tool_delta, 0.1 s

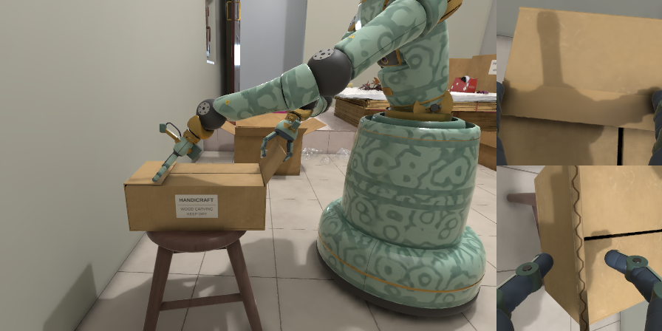R 60 189 647, -48 79 -39, -85 -53 -3, 30, tips 0 -21 97, 0 20 97. L -193 211 598, -67 74 -9, -10 4 99, 83, tips 0 50 97, 0 -50 97. Camera 613, 1 31 95, 100 -2 0

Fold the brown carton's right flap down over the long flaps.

R500500489501501500501i500500500 L499500501501500501500t500500499i500501500
